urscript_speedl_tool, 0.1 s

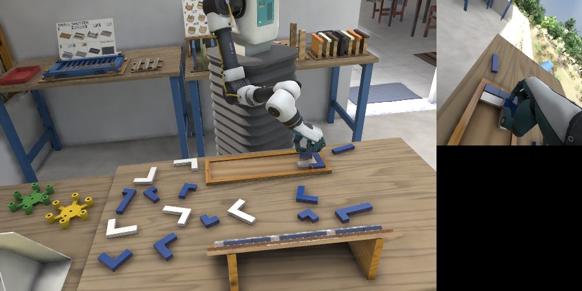R 266 665 1000, 0 100 -1, 99 0 -11, 8, tips 18 30 107, 18 62 108, 7 44 63, -10 42 57, -22 42 52. Base. Camera 1536, -4 52 85, 100 8 0

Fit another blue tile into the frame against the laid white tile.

speedl(in_tool([0.068, -0.034, 0.044, -0.02, 0.02, -0.46]), a=5)
rq_move(255)
set_thumb([0.000, 0.000, 0.000])
set_index([0.000, 0.000, 0.000])
set_middle([0.000, 0.008, -0.009])
set_ring([0.000, 0.000, 0.000])
set_little([0.000, 0.000, 0.000])
set_base([0.000, 0.000, 0.00])
